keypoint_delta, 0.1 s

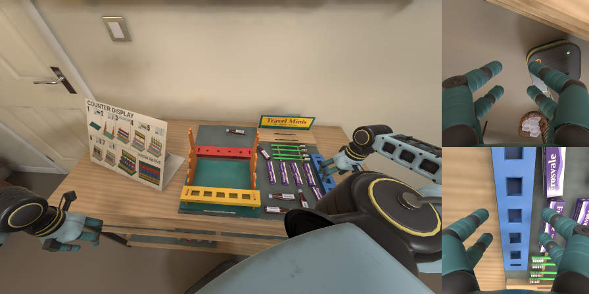R 451 552 341, 0 100 0, -100 0 7, 63, tips 18 -40 131, 19 39 131, -19 40 131, -19 -40 131. L -390 522 112, 0 100 -2, 97 1 24, 31, tips 19 23 131, 19 -24 131, -19 -24 131, -19 24 131. Base. Head -33 48. Camera 629, 0 74 67, 100 0 0

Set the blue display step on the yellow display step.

R500502499504500500495500501t500500500i500500500m500500500r500500500 L500500500504500501495500498t500499500i500500500m500500500r500500500 B500500500
